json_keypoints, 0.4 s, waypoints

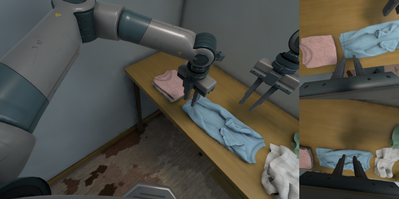R 502 -331 948, -14 15 -98, -72 -70 0, 31. L 517 -117 921, 9 -10 -99, -72 -70 0, 30. Base. Head 7 53. Camera 130 7 1414, 60 7 -80, 12 -99 0
{"right": {"points": [518.8, -349.1, 1065.1, 519.9, -313.3, 947.8, 483.6, -348.5, 947.6]}, "left": {"points": [505.2, -105.5, 1039.6, 498.5, -134.4, 920.6, 534.6, -99.4, 920.7]}, "base": [0.0, 0.0, 0.000], "head": [0.122, 0.920]}

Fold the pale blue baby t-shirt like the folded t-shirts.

{"right": {"points": [494.5, -384.6, 1064.8, 497.9, -348.4, 947.7, 459.4, -381.3, 947.3]}, "left": {"points": [495.1, -139.8, 1039.6, 486.7, -167.8, 920.5, 525.1, -135.1, 920.7]}, "base": [0.8, 1.8, 0.050], "head": [0.120, 0.919]}
